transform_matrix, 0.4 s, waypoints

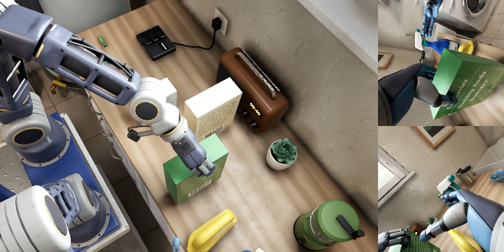R 403 -402 243, 81 57 9, 58 -81 -10, 81, tips 13 -10 103, 18 89 104, 3 90 105, -11 90 102. L 519 -225 218, 40 -1 -92, 4 100 1, 54, tips 14 -6 105, 18 -73 106, 3 -73 105, -10 -72 102. Camera 322 -438 964, 27 36 -89, 84 -55 4
right matrix: -0.018 0.582 0.813 0.403 -0.136 -0.807 0.574 -0.402 0.990 -0.101 0.094 0.243; gripper: 0.081; thumb: 0.013 -0.010 0.103; index: 0.018 0.089 0.104; middle: 0.003 0.090 0.105; ring: -0.011 0.090 0.102
left matrix: -0.917 0.036 0.398 0.519 0.037 0.999 -0.006 -0.225 -0.398 0.009 -0.917 0.218; gripper: 0.054; thumb: 0.014 -0.006 0.105; index: 0.018 -0.073 0.106; middle: 0.003 -0.073 0.105; ring: -0.010 -0.072 0.102

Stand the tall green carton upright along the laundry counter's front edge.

right matrix: -0.019 0.582 0.813 0.403 -0.136 -0.807 0.575 -0.402 0.991 -0.100 0.094 0.243
left matrix: -0.916 0.050 0.399 0.503 0.049 0.999 -0.013 -0.217 -0.399 0.008 -0.917 0.200; gripper: 0.039; thumb: 0.013 -0.045 0.095; index: 0.017 -0.050 0.102; middle: 0.004 -0.061 0.103; ring: -0.010 -0.066 0.102
